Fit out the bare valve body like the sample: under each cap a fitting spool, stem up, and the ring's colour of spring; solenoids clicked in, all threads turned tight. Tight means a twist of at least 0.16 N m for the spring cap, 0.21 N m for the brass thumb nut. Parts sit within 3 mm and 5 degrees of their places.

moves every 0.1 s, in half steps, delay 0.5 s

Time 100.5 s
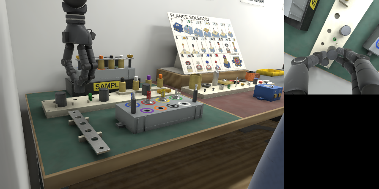C517 R447538423500600500587500450026t500474676i515523678m485523678e550407420

R578484466498390499500
R578492466498390499500
R576498465499392497500e537450454
R575500464499394497500e532454451
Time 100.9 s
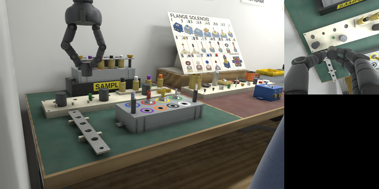C517 R456524419501600500596499527025t500475676i515523678m485523678e558387409

R573502463498402499500e540468480
R574504466498418499500e554492530
R563518474498442499500e543512552
R537540485498472499500e507522539
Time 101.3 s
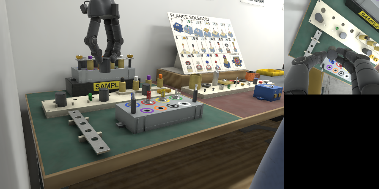C517 R472520412500600501542499591025t500475676i515523678m485523678e570373399

R514560489499490497500
R502574492t500511496i500492498m500490497
R500570496t500509497i500494498m500492497
R501548498t500511496i500493497m500491497
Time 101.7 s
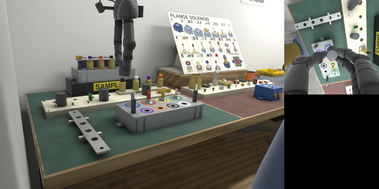C517 R489521404499600501470499595025t500475676i515523678m485523678e580365395

R501524498t500512496i500491497m500489497
R502506496t500511496i500492497m500490497
Rt500509497i500494498m500491497
hold
